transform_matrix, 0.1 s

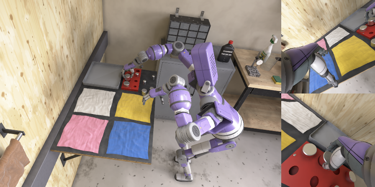R 665 -253 959, -1 0 -100, 100 1 -1, 38, tips 15 21 124, 25 73 125, 6 74 125, -10 43 56. L 456 140 1096, 0 0 -100, -100 0 0, 96, tips 15 12 123, 21 -106 124, 4 -106 125, -13 -107 122. Base. Camera 543 1015 1980, 0 -73 -69, -99 -9 9
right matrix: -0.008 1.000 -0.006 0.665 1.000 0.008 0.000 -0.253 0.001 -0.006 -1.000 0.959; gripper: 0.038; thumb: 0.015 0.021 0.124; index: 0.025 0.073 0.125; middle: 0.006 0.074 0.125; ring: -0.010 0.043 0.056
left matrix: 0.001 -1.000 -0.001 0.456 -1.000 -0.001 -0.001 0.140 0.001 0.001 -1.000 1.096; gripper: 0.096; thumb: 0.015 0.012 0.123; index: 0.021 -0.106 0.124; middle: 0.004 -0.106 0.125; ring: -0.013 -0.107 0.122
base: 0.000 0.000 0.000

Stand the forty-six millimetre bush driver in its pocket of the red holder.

right matrix: -0.009 1.000 -0.006 0.664 1.000 0.009 0.000 -0.252 0.000 -0.006 -1.000 0.958; gripper: 0.023; thumb: 0.017 0.049 0.116; index: 0.022 0.059 0.122; middle: 0.006 0.059 0.120
left matrix: 0.001 -1.000 -0.001 0.455 -1.000 -0.001 -0.001 0.140 0.001 0.001 -1.000 1.096
